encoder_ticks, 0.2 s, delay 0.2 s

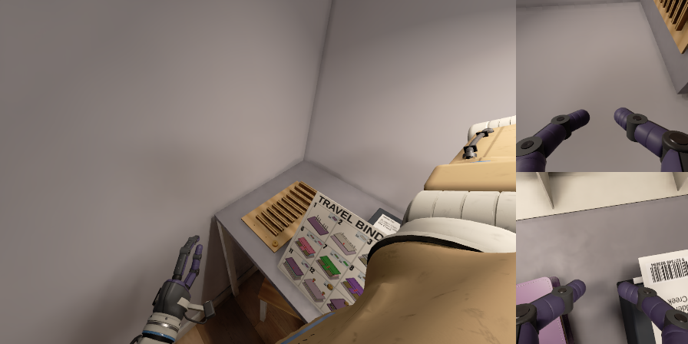R joints -36 95 -92 58 67 43 139, -1 -646 113, 14 37 -92, 98 -20 6, 31, tips 0 -24 146, 0 23 146. L joints 31 14 -95 100 42 -17 26, 370 -108 229, 66 -75 0, 0 0 -100, 24, tips 0 20 146, 0 -20 146. Torso joints 700. Base. Head -40 39. Camera 78 -59 671, 59 -50 -63, -65 -76 0
1641,3124,998,2708,2805,2535,3624,31,0,-24,146,0,23,146,2405,2205,965,3190,2523,1856,2342,24,0,20,146,0,-20,146,700,0,0,2048,1591,2492

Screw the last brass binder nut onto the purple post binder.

1785,3081,1118,2696,2811,2727,3696,31,0,-25,146,0,23,146,2405,2205,965,3190,2523,1857,2342,24,0,20,146,0,-20,146,700,0,0,2048,1592,2492
